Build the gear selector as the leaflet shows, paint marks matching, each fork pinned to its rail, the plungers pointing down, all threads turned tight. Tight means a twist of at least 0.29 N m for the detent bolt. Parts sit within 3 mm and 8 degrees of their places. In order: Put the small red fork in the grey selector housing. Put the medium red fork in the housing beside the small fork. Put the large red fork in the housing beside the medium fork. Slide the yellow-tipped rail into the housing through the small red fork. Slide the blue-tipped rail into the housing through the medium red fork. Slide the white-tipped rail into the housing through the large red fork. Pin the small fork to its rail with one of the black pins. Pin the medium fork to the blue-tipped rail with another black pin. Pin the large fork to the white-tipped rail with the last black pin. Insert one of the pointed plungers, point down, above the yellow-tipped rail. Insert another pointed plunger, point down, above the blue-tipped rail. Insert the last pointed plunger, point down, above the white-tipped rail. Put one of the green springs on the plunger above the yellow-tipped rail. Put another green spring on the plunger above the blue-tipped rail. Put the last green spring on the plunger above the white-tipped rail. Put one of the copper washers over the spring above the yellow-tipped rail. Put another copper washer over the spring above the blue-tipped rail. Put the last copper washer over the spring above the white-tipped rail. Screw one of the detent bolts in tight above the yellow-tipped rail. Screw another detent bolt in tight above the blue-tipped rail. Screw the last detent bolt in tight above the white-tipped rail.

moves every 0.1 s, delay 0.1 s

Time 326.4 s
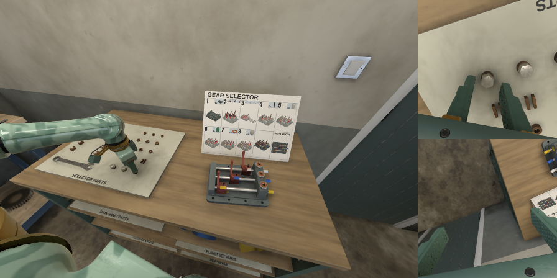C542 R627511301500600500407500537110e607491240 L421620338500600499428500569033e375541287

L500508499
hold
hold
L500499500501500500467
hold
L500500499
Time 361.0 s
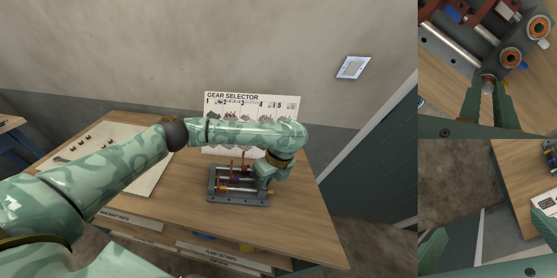C542 R628511301500600500407500537110e607491240 L549608312501600499599499515016e476558318

L499500500500555500500
L500500500500555500500
L500500500500556500500
L500500500500554500500
L500500500500544500500
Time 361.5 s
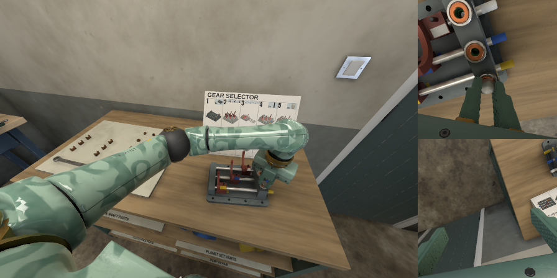C542 R628511301500600500407500537110e607491240 L549608312501600499565499424016e477564316

L500500500500533500500
L500500500500528500500
L500500500500528500500e502510495
L500500500500528500500
L500500499500526500500
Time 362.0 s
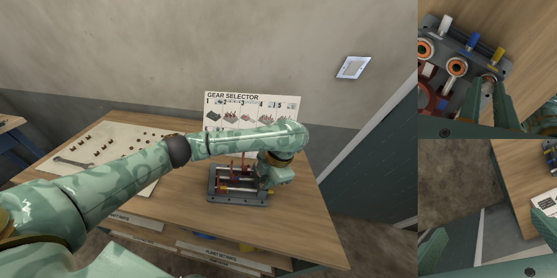C542 R628511301500600500407500537110e607491240 L549608312501600499512499401016e478568314

L500500499500518500500
hold
hold
hold
L500500499500501500512
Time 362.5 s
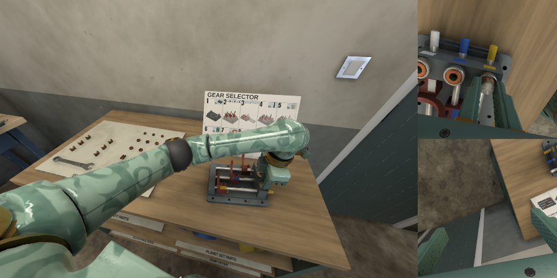C542 R627511301500600500407500537110e607491240 L549608312501600499492499400017e478568313

hold
hold
L499500500
L499493500
L499481500
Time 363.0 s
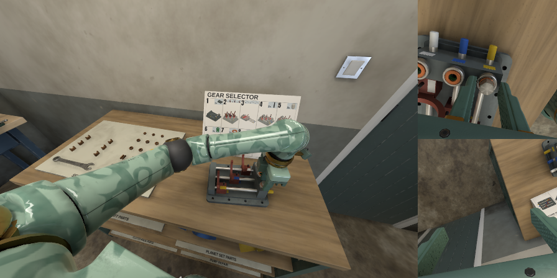C542 R627511301500600500407500537110e607491240 L549607312501600499491499400029e478568314

L491477502500492500504
L474485505500478500500
L458494509500467499500
L449499511500460499500
L446500511499457500500
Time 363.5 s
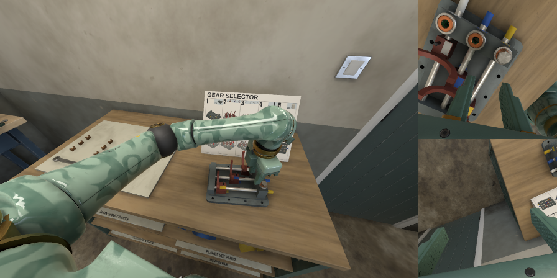C542 R627511301500600500407500537110e607491240 L537600315502600500526499403033e468561320

L446501510499456501500e446490511
L446501510499455501500e446490507
L446501511500455501500e445489503
L445501511500456501500
L445500511499456500500
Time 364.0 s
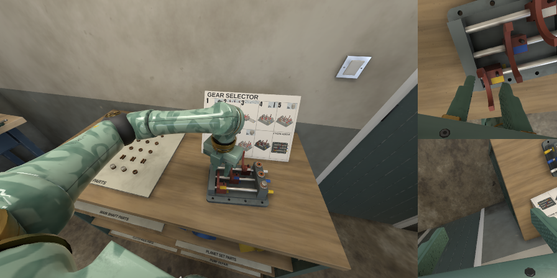C542 R627510301500600500407500537110e607491240 L506601321501600501591499459033e433555325

L446500511499456500500
L446501511499456501500
L446501510500456501500
L446501510500456501500
L446501510499456500500
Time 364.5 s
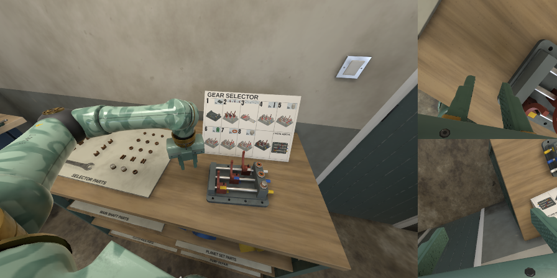C542 R627511301500600500407500537110e607491240 L478601328501600501593499537033e405548317

L446501511499456500500
L446501510500456501500
L446500510500456501500
L447500510500457500500
L447501510499457500500
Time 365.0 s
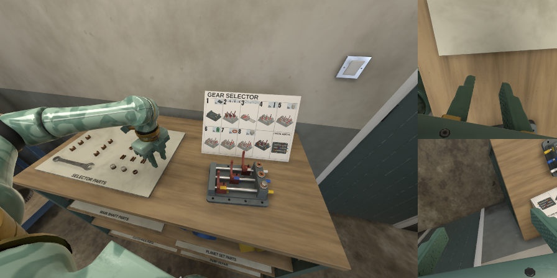C542 R627511301500600500407500537110e607491240 L452602333501600500544499590033e387544304

L447501510499457501500
L447500511500457501500
L447500511500457500500
L447501510500457500500
L452507509500460501500
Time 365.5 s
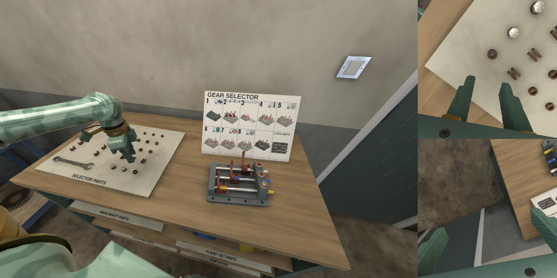C542 R627510301500600500407500537110e607491240 L421603340501600499458501591033e374539285

L458517508500466501500
L471526506500476500500
L486529503500489500500
L496522501501497501500
L500510500
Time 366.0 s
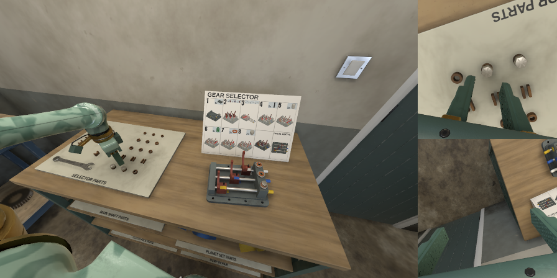C542 R627510301500600500407500537110e607491240 L408614343500600499428501569033e372539282

hold
L500500499500501500500
hold
hold
L500510498
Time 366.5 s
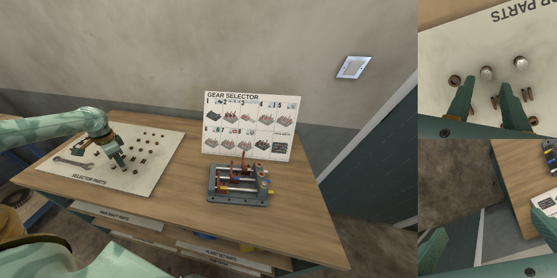C542 R627510301500600500407500537110e607491240 L408615343500600500428500570033e372539282

L500520496
L500521497
L500514499
L500507499
hold
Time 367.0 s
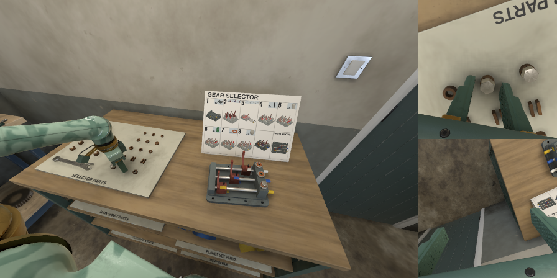C542 R627511301500600500407500537110e607491240 L408623342500600500429500570033e373541284

hold
L500499500500500500467
hold
hold
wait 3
L500492500
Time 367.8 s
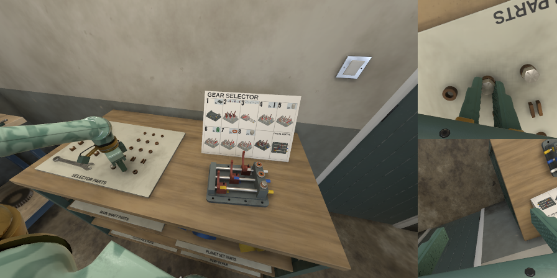C542 R627510301500600500407500537110e607491240 L408623342500600500429500570016e373541284

L500482499
L500467499
L502456499
L512454497500498500500
L524459496500496500500
